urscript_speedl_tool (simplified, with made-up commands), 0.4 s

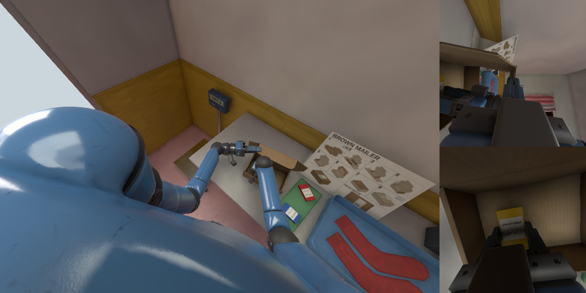R 239 831 381, 14 96 22, 86 0 -52, 53. L 208 650 432, 99 -8 -8, -9 -99 -14, 2. Base. Camera 857, 0 82 57, 100 0 0

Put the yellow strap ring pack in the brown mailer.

right: speedl(in_tool([0.001, 0.000, -0.002, 0.00, 0.00, 0.00]), a=5)
right: rq_move(123)
left: speedl(in_tool([0.003, -0.044, 0.002, -0.54, 0.00, 1.07]), a=5)
left: rq_move(254)
set_base([0.000, 0.000, 0.000])
